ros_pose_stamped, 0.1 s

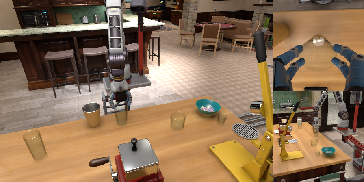R 588 -78 146, 1 0 -100, 0 100 0, 68, tips 19 -43 146, 18 41 146, -18 41 146, -18 -43 146. Base. Camera 1404 -209 673, -85 24 -48, 28 96 -2
pose: {position: {x: 0.5879, y: -0.0776, z: 0.1457}, orientation: {x: 0.000, y: 1.000, z: -0.002, w: 0.003}}
gripper: {position: 0.0684}
thumb: {thumb_x: 0.0187, thumb_y: -0.0433, thumb_z: 0.1463}
index: {index_x: 0.0184, index_y: 0.0412, index_z: 0.1463}
middle: {middle_x: -0.0184, middle_y: 0.0413, middle_z: 0.1464}
ring: {ring_x: -0.0184, ring_y: -0.0429, ring_z: 0.1465}
base: {forward: 0.0000, left: 0.0000, turn_left: 0.000}

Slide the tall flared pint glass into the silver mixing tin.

pose: {position: {x: 0.5865, y: -0.0831, z: 0.1738}, orientation: {x: 0.000, y: 1.000, z: -0.001, w: 0.004}}
gripper: {position: 0.0535}
thumb: {thumb_x: 0.0184, thumb_y: -0.0288, thumb_z: 0.1445}
index: {index_x: 0.0184, index_y: 0.0203, index_z: 0.1428}
middle: {middle_x: -0.0184, middle_y: 0.0203, middle_z: 0.1428}
ring: {ring_x: -0.0184, ring_y: -0.0211, ring_z: 0.1434}
base: {forward: 0.0001, left: 0.0002, turn_left: 0.000}
